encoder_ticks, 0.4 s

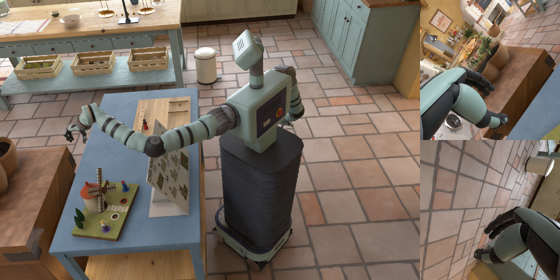R joints -10 21 9 54 -25 -42 31, 143 -593 600, -50 -62 -60, 86 -35 -36, 30, tips 13 18 105, 17 61 105, 4 60 106. L joints 29 94 -5 68 92 -80 41, 456 706 1201, 9 13 -99, -82 -55 -15, 45, tips 12 -11 104, 18 -68 105, 4 -68 105. Torso joints 315. Base. Camera -720 1005 2134, 53 -50 -68, -72 -69 -6
1933,2291,2148,2661,1764,1568,2397,30,13,18,105,17,61,105,4,60,106,2376,3115,1994,2823,3097,1139,2518,45,12,-11,104,18,-68,105,4,-68,105,315,0,0,2048

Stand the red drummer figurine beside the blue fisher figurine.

1935,2294,2148,2655,1764,1573,2397,30,13,18,105,17,60,105,4,60,106,2365,3122,1999,2834,3101,1140,2526,45,13,-11,104,18,-67,105,4,-68,105,315,-10,-81,1984
